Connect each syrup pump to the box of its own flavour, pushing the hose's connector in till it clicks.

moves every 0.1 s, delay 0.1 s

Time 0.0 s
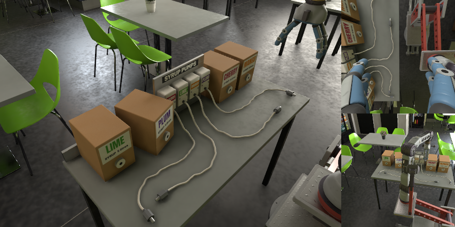C540 R612598461500600500570500429126t518426647i518574647m482574647r482426647e643543372

hold
R501506502500498500500t500504500i500496500m500496500r500504500
R503515507500495500500t500507500i500493500m500493500r500507500
R506525512499486500500t500510500i500490500m500490500r500510500
R507532515499475501500t500510500i500490500m500490500r500510500
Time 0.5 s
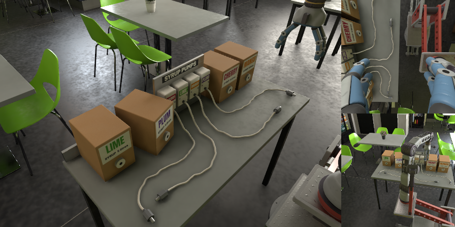C540 R613603463500600499576499436118t518433647i518567647m482567647r482433647e642543374

R508536516498466501500t500509500i500489500m500489500r500511500
R508536517498462501500t500507500i500489500m500489500r500511500
R508537517498460501500t500505500i500489500m500489500r500511500
R508537516498460501500t500505500i500489500m500489500r500511500
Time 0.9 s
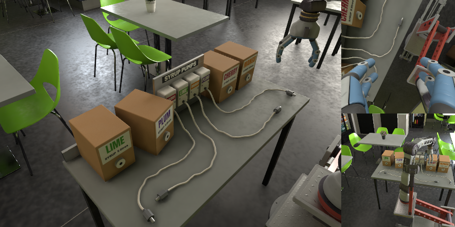C540 R617618470499600496598500481095t518443647i518554647m482554647r482446647e640543382

R508537516498460500500t500506500i500489500m500489500r500511500
R508536517499460499500t500507500i500489500m500489500r500511500
R508537516499460499500t500508500i500489500m500489500r500511500
R507537516498460499500t500509500i500496500m500496500r500504500
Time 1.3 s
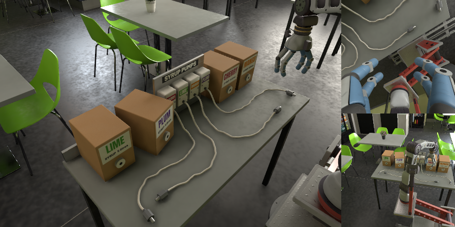C540 R620633476503600494593500536074t518451647i518541647m482541647r482459647e638545392

R507537516498460499500t500509500i500495500m500495500r500505500
R507537516499460499500t500509500
R508537515499460498500t500502500i500491499m500491499r500509499
R507538515499459498500t500515497i500473493m500473493r500527493
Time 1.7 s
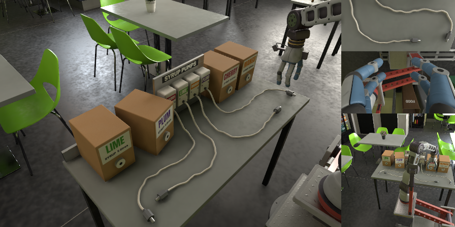C540 R623648483508599494559500580059t518461647i518536647m482536647r482464647e636548403

R506538515499459498500t500502500i500501500m500501500r500499500
R507538514500460498500t500501500i500507501m500507501r500493501
R507538514500460498500
R507538513500460498500
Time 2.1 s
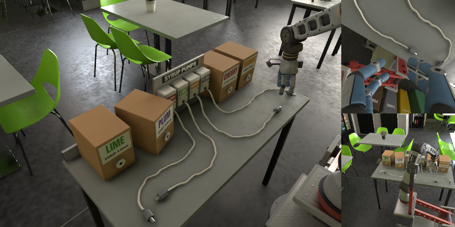C540 R626664489513599499507500600054t518464647i518534647m482534647r482466647e635552412

R506538514501459498500
R506538512502460498500
R505538511502464498500
R505537509501470498500
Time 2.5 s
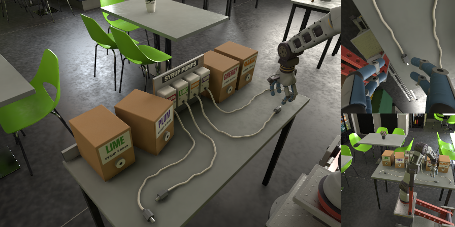C540 R629679494514599508454500589057t518464647i518536647m482536647r482464647e634556420

R504531507501480499500
R503523504501490499500
R501513502
R500505501500499500500
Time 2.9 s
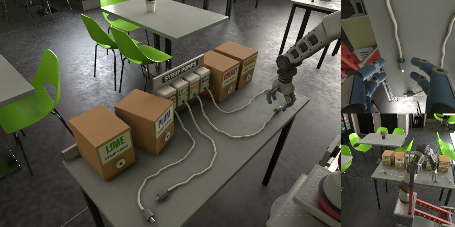C540 R630690497514598511438500578057t518464647i518536647m482536647r482464647e633560426

hold
hold
R500501500i500499500m500499500r500501500
R501508503500498500500t500501500i500498500m500498500r500502500
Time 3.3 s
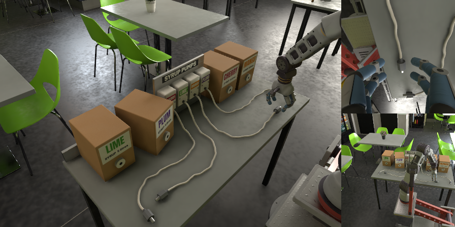C540 R630690497514598511437500578057t518464647i518536647m482536647r482464647e633560426

R501515506500495500500t500508499i500489498m500489498r500511498
R502520508500494500500t500501500i500499500m500499500r500501500
R502521508500495500500t500503500i500497500m500497500r500503500
R502521506500497500500t500502500i500499500m500499500r500501500
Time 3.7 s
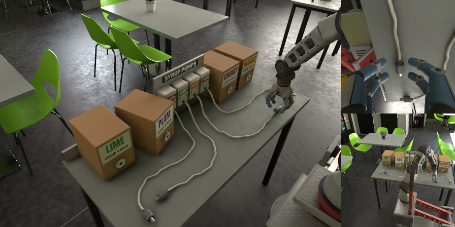C540 R631697500513598512432500573049t518467646i518532646m482532646r482468646e633564432

R502519504t500511498i500485497m500485497r500515497
R502515502t500501500i500499500m500499500r500501500
R502511501t500501501i500499501m500499501r500501501
R501506501t500502501i500500502m500500502r500500502
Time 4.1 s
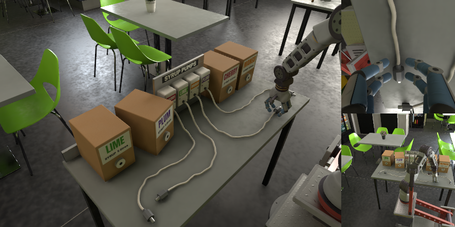C540 R632703501513598512431500573039t518471646i518526646m482526646r482474646e633567436

R501503501
R500501500t500505500i500495500m500495500r500505500
Rt500505500i500494500m500494500r500506500
Rt500505500i500494500m500494500r500506500
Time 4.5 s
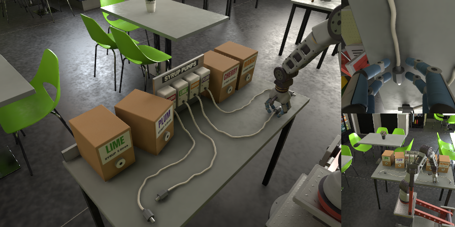C540 R632704501513598512431500573030t518477647i518522647m482522647r482478647e633568437

Rt500505500i500495500m500495500r500505500
Rt500505500i500494500m500500499r500500499
Rt500505500i500494500m500500499r500500499
Rt500505500i500494500
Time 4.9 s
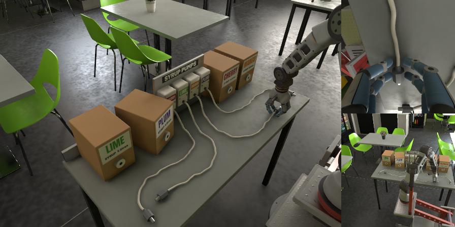C540 R632704501513598512431500573017t518483647i518516647m482522647r482478647e633568437

Rt500505500i500494500
Rt500505500i500494500
Rt500505500i500494500
Rt500505500i500494500
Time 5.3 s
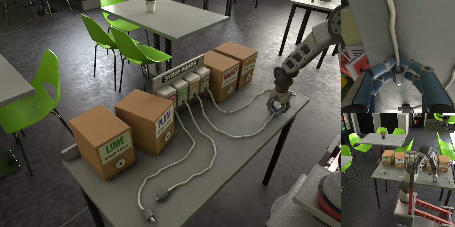C540 R632704501513598512431500573007t518488647i518511648m482522647r482478647e633568437

Rt500506500i500493499
Rt500507499i500497499
Rt500517492i500476487m500478492r500522492
Rt500531480i500457469m500458477r500542477
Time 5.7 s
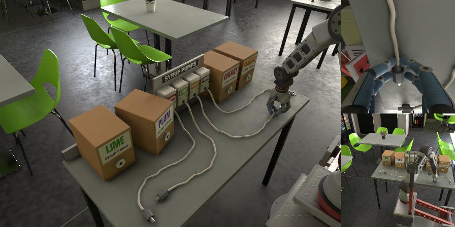C540 R632704501513599512431500573006t518490648i518511648m482521646r482479646e633568437

Rt500540470i500446451m500447462r500552462
hold
Rt500534476i500451461m500455471r500545471
R500499500t500530481i500456469m500461478r500539478
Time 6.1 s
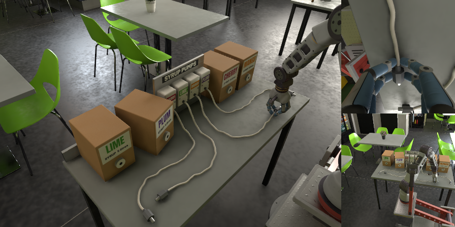C540 R632704501513598512431500573005t518491647i518511648m482519646r482481646e633568437

R500490500
R500478500t500528484i500458473m500464481r500536481
R500467501t500522488i500466481m500472487r500528487
R500465501t500521489i500467482m500473488r500527488
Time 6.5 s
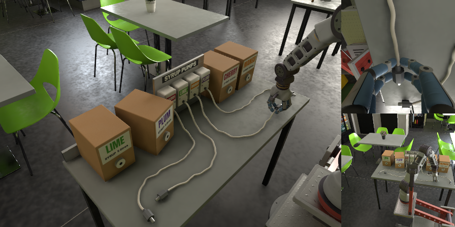C540 R632697501513598512431500573005t518490647i518511648m482519646r482481646e633564432

R500476500
R500490500t500523487i500465479m500470486r500530486
R500499500500499500500t500527485i500460475m500465482r500535482
Rt500531481i500456469m500460477r500540477
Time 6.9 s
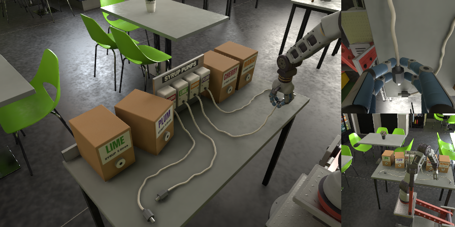C540 R632690501513598512431500572005t518490647i518511648m482519646r482480646e634561429

Rt500534478i500452464m500456473r500544473
R500499501t500538472i500447455m500451465r500549465
R501492503500497500500t500539470i500446452m500449462r500551462
R501485508500492500500
R501482518500482500500t500539471m500450463
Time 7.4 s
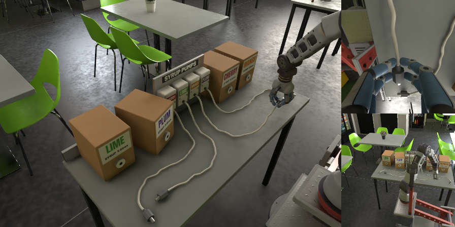C540 R632688502512598513429500570005t518491647i518511648m482519646r482481646e635560427

R501485528499473500500
R502489535499466500500
R501494539499464500500
R500499541500463500500
